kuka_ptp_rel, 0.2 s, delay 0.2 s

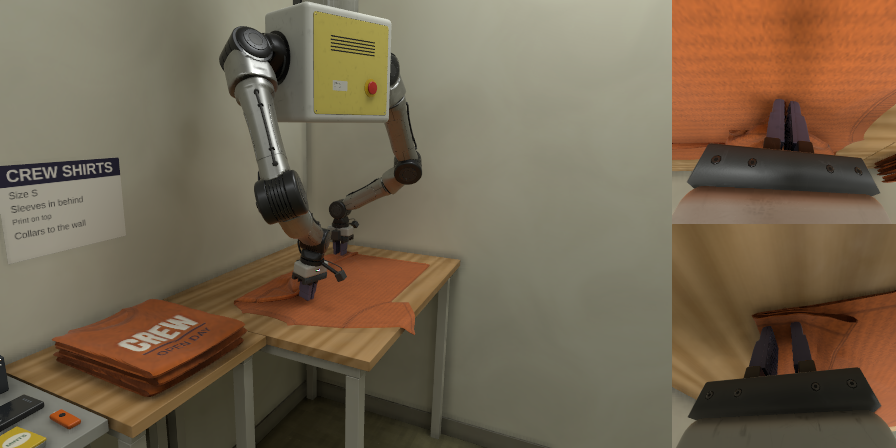R joints 3 37 -37 77 36 -61 -88, 342 -359 797, 0 0 -100, -94 -35 0, 20. L joints -35 10 -46 96 -31 -62 65, 35 58 808, 16 6 -98, -14 99 4, 5. Torso joints 600. Base. Camera -979 863 1302, 72 -66 -21, -67 -74 1

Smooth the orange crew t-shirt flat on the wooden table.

R: GRIP(20.0)
L: PTP_REL {A1 0.03, A2 -0.09, A3 -0.01, A4 -0.08, A5 -0.04, A6 -0.01, A7 0.00}
L: GRIP(1.4)
